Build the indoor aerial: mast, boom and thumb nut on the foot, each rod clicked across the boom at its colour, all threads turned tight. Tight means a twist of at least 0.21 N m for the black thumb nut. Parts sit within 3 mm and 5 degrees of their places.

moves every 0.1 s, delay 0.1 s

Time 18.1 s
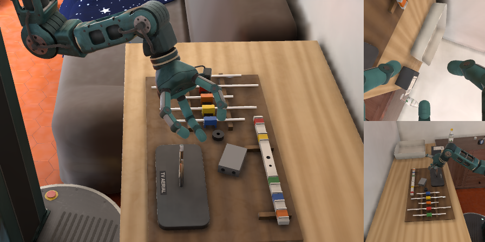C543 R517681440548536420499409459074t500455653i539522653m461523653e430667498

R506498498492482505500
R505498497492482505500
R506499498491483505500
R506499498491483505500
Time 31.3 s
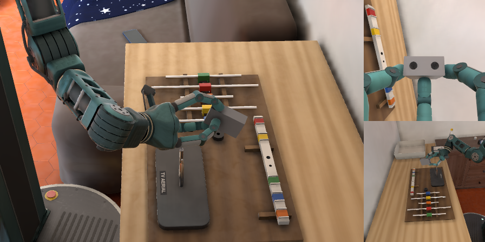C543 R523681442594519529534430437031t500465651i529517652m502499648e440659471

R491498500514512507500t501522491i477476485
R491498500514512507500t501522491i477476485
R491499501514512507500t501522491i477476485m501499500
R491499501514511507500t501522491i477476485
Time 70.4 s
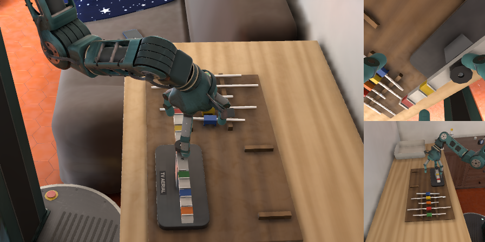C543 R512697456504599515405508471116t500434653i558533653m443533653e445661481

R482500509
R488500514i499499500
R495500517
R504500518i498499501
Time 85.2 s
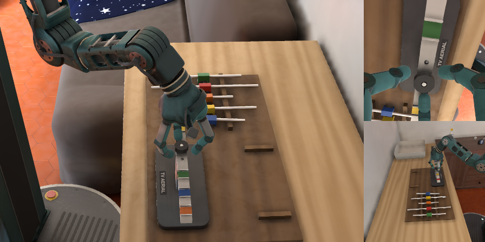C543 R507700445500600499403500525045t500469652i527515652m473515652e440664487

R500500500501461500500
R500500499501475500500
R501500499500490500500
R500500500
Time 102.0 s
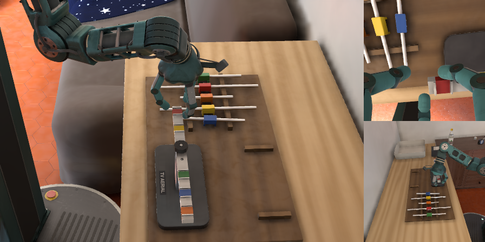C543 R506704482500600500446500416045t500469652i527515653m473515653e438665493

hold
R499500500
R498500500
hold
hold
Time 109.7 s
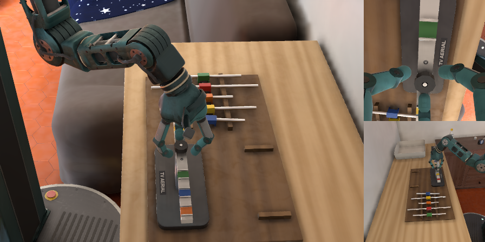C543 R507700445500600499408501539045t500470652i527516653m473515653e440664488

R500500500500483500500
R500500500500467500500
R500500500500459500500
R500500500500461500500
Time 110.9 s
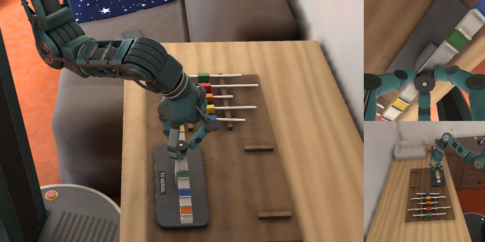C543 R507700445500600499402500480029t500478652i520511653m479512654e442663483

Rt500513492i481489488m522487486
R501500500500503500500t500524485i471483477m533481474
R501499500500517500500t500526484i470482476m534480473
R502498500500532499500i471483477
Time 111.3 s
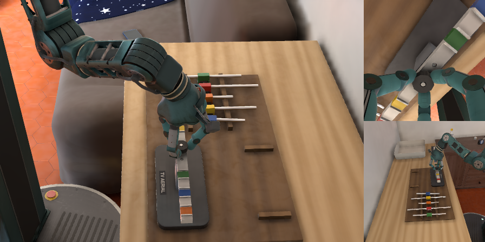C543 R506700445499600500401499483024t500478651i516509650m481511652e442663483

R502498500500541499500i473484479
R503498501499542499500t500530483i476485481m533480474
R505498502499528498500i481488486m534479473
R506498501499513498500i487491491m531480475
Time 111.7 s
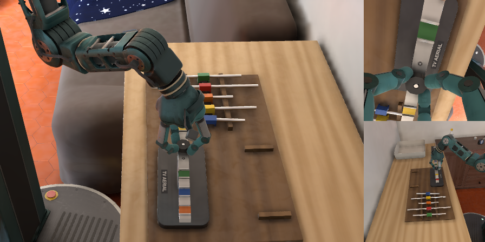C543 R505700445499600500405498533021t500472652i507504646m483510652e440664487

R505498499499506498500i489492492m529480475
Ri490491492m529479475
Rt500534482i490491492m528478475
Rt500527487i491492493m520485485
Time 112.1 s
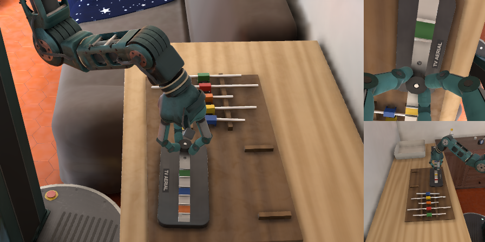C543 R506700445500600500407500537019t500473652i508505647m485509650e439664488

Rt500509497i496497498m507494496
R502498498t500499500i499500500m499500500
Rt500498500i501500500
Rt500498500i501501500m499500500
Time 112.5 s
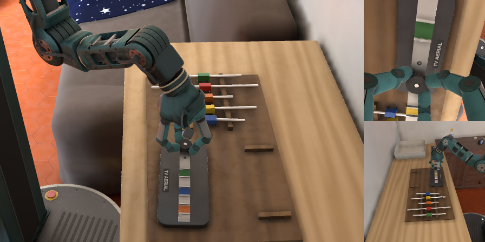C543 R506700445500600500408500538023t500471652i509505647m483510651e439664488

Rt500498500i502501500m499500500
Rt500496500i507504501m496502500
Rt500497500i514508503m492505500
Rt500499500i513508504m491505500
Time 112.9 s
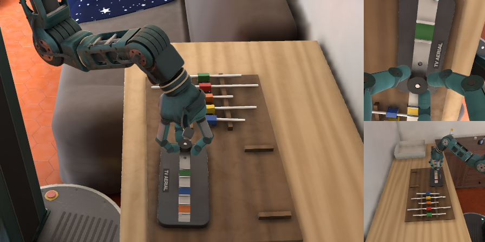C543 R507700445501600500408501539031t500468652i513508648m480512652e439664488

Rt500502500i510506504m494503501
Rm498501501
Ri503502501
hold
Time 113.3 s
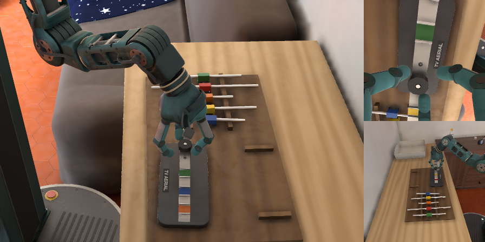C543 R507700445501600500408501539044t500469652i525515652m473516652e439664488

hold
R499490504499495501500
R500481509498490502500
R504479519497485502500t500504499i495497499m506497498
R509483530497482502500t500502500i499499500m501499500
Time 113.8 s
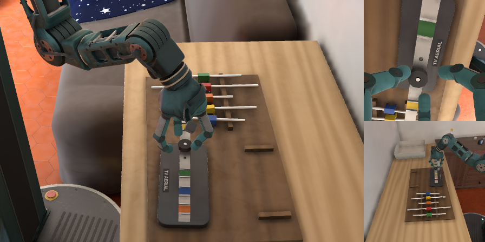C543 R506696446499600498406500533045t500469652i526515652m473515652e440664488

R513491540498480502500t500505499i494497498m506496498
R517499546498480501500t500499501i501501501m498501501
R519506550499481501500
R519510552499481501500
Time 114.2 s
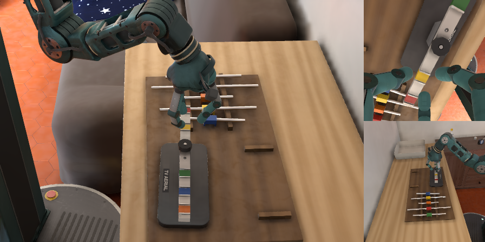C543 R511692461498600493400499506036t500473652i523513651m478513651e442664491

R519515552499481501500t500499500
R518519552499481501500
R516523550499481501500
R514527548498481501500
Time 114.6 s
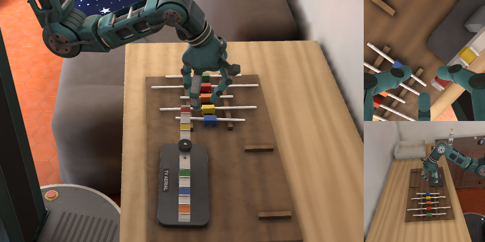C543 R519697483498600491402496479042t500471653i525514653m475515652e443664497

R511531543498481501500
R509533536499482501500
R505529523499485500500
R502522512499489500500
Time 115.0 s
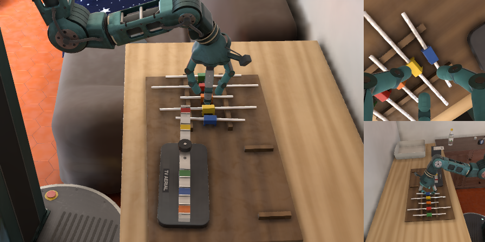C543 R524710501499599487412493454042t500470653i525514653m475515652e444664501

R500512504500494500500
hold
hold
hold
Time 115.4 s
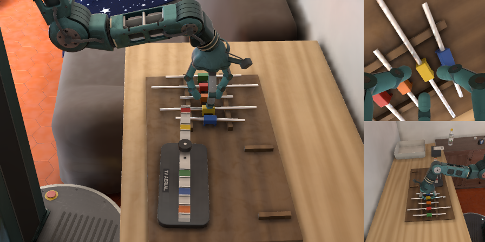C543 R524716504500599486417492445042t500470653i525514653m475515652e444664502

R501508500498500499500
R501515500497501499500
R500518500
R500514499499500500500
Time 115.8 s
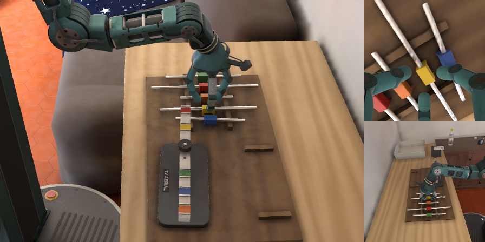C543 R525719504501599484417492445042t500470653i525514653m475515652e443664502

R500509499
R500503500
hold
Rt500503500i497498500m502499500
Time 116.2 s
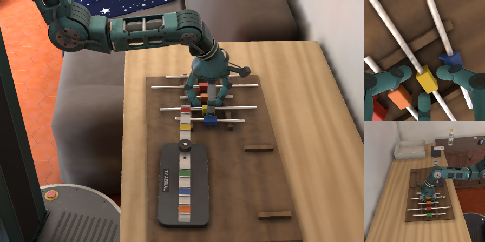C543 R525723504501599483417491445042t500470653i525514653m475515652e443664502

Rt500505500i495497500m504497500
Rt500505500
Rt500505500i495497500m504497500
Rt500505500i495497500m504497500
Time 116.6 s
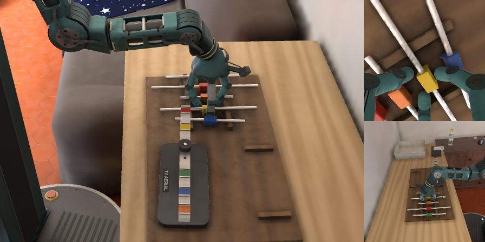C543 R525723504501599483417492445034t500475653i521512653m478513653e443664502

Rt500505500i495497500m504497500
Rt500505500i495497500m505497500
Rt500502499i497498498m502499499
Rt500505498i493496496m506497497
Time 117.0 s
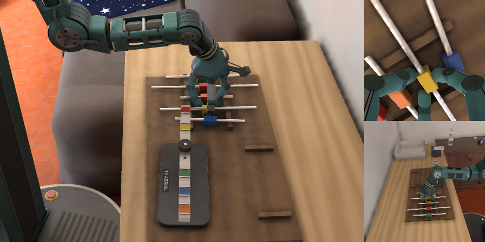C543 R525723504501599483417492445026t500479653i518510654m481511653e443664502

Rt500508496i489493494m510494495
Rt500509496i487493494m511494495
R500498500m510494495
R500496500i488493494m508496496
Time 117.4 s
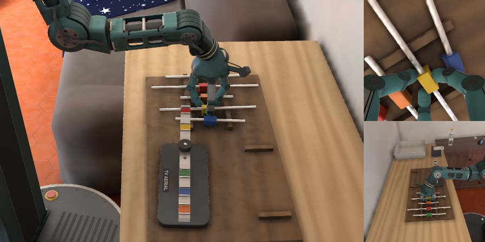C543 R525723504501599483417492445022t500481652i518510653m484509652e443664502

R500493500
R500493500m506497497
R500495500
hold
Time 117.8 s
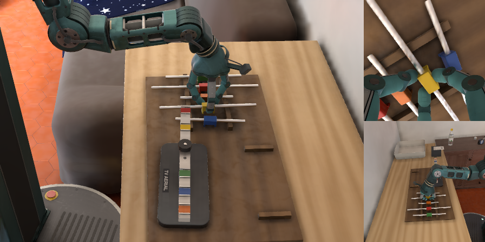C543 R525721504501599483417492445021t500481652i518510653m485509651e443664502

hold
hold
R499488495501501500500i487492493m506498497
R498474489502502500500i488492493m506498497
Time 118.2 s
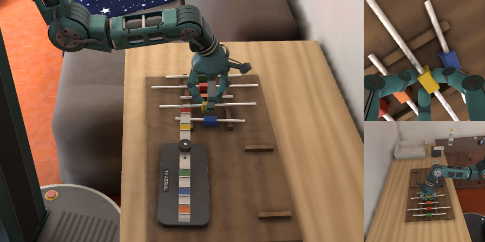C543 R524720504501599483417491445021t500481652i518510653m485509651e443664502

R495464479502502500500i488491493m506498497
R493461470502503500500i488491494m506498498
R490461463503503500500i488491494m506498498
R488464459503503500500i488491494m506499498
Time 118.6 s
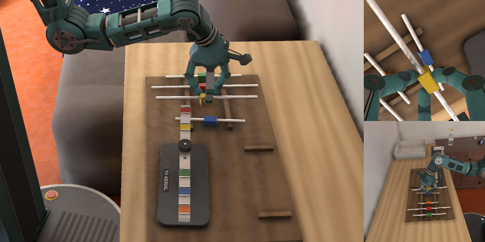C543 R522705494501599486415494448022t500481652i518510653m485509651e443664500

R485470456502503500500t501507497i488491493m507499497
R482475455502503500500t501507497i488491493m507499497
R479483455502503500500t501507497i488491493m506499497
R478492458503503500500t501507497i488491493m506499498
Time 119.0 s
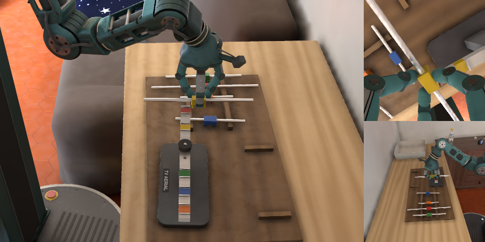C543 R516693476502600491413497452021t500481652i518510652m485509651e444664494

R482504468503503500500t501507497i488491493m506499498
R489511481502502500500t501507497i488491493m506499498
R495510492t501507497i488491494m506499498
Rt501507497i488491494m506500498
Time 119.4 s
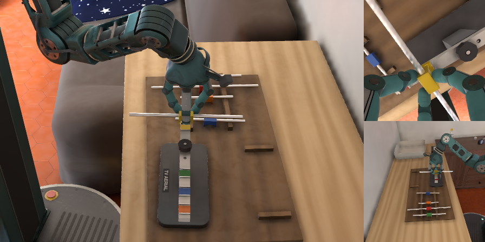C543 R509695464502600494411499455022t500481652i518510652m484509651e441664490

Rt501507497i488490493m506500498
Rt501507497i488490493m506500498
R500500500t501507497i488490493m506500498
R500503500502500500500t501507497i488490493m506500498
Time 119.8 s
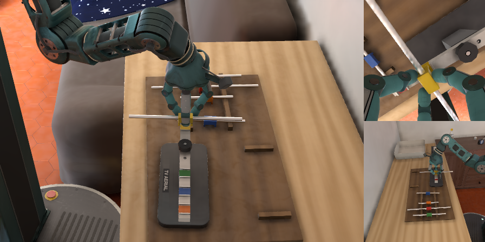C543 R509695464501600494411499455022t500481652i518510652m484509651e441664490

R501507500504500500500t501507497i488490493m505500498
R501508499t501507497i488490493m505501498
R501508499t501507497i488490493m505501498
R500506500t501507497i488490493m506501499
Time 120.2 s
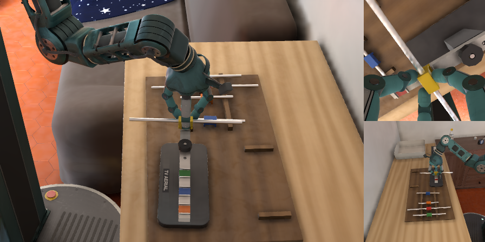C543 R510698464501600498411500455022t500481652i518510652m484509651e441664489

R500505501t501505498i491492495m504501499
Rt500502500i497497499m502500500
Rt500499500i501500500m499500500
R500500500t500499500m499501500
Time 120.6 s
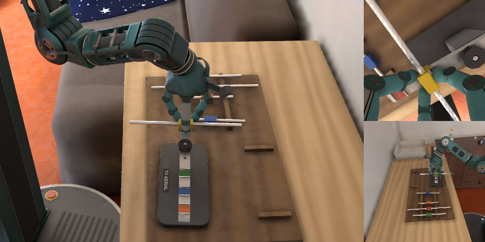C543 R510699464501600497411500455023t500481652i519511653m484509651e440664490

Rt500498500i501501500m498501500
Rt500497500i501501500m497502500
Rt500496500i503502500m496502500
Rm498501500
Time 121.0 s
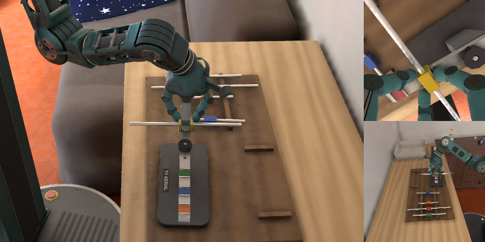C543 R510699464501600497411500455028t500478652i520512653m482511651e440664490

Rt500497500m498501500
Rm498501501
R500499500m498501501
R500495500t500499500m498501501
R500491500
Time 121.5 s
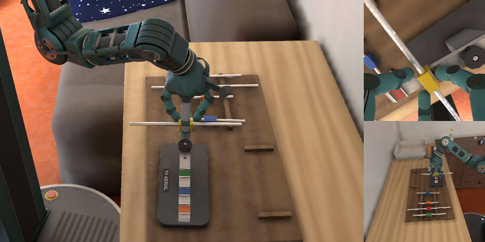C543 R510699464501600497411500455034t500475652i523513653m479512652e440664490

R499488497
R499489495
R500493496
R500497498
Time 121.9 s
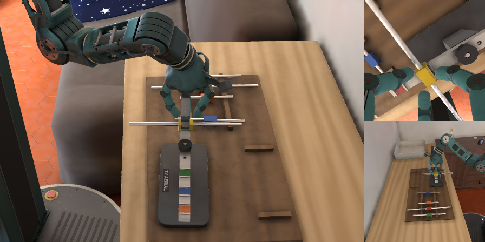C543 R509695463502600497411500455035t500474652i523513653m478513652e441664489

hold
Rt500502500i496498499m502499500
Rt500505500i495497499m504498500
Ri495497500
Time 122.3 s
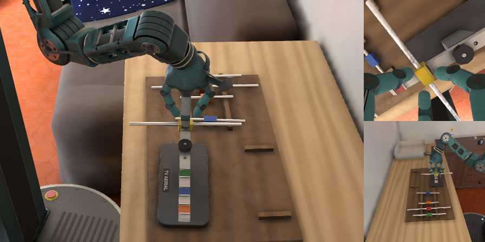C543 R509694463501600498411500455035t500474652i522513653m478513652e442664488

Rt500505500i496498500m504497500
Rt500505500i496498500m504497500
Ri495497500m504497500
Rt500504500m505497500
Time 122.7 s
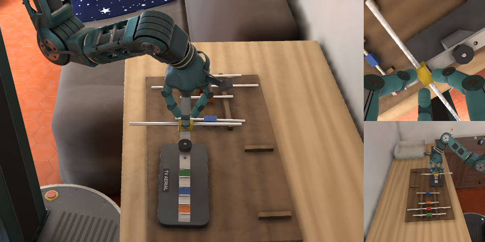C543 R509694463501600497411500455023t500481652i517510653m483510653e442664488

Rt500504500i496497500m505497500
Rt500504500i495497500m505497500
Rt500505500i495497500m505497500
Rt500505500i495497500m505497500
